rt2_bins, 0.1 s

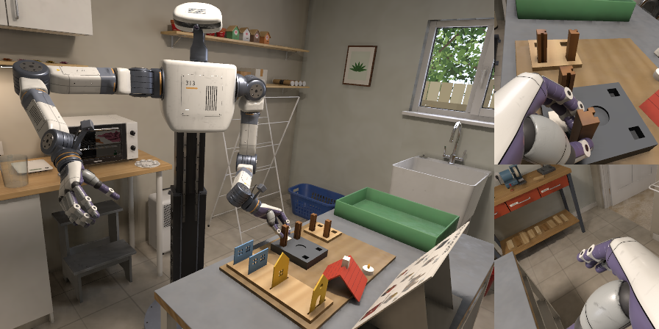R 599 -332 1170, 29 71 -64, 93 -37 0, 96, tips 15 -12 123, 21 106 124, 4 106 125, -13 107 122, -28 104 102. L 421 261 930, 63 30 -72, 44 -90 1, 16, tips 16 -30 124, 24 -61 125, 6 -61 126, -10 -43 56, -22 -41 51. Base. Camera 1392 -275 1515, -89 34 -29, 34 94 7

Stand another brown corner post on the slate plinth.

0 128 128 128 128 128 128 0 128 128 128 128 128 128 128 128 128 128 128 128 128 128 128 128 128 126 127 127 128 251 128 128 128 128 128 128 128 128 128 128 128 128 128 128 128 128 128 128
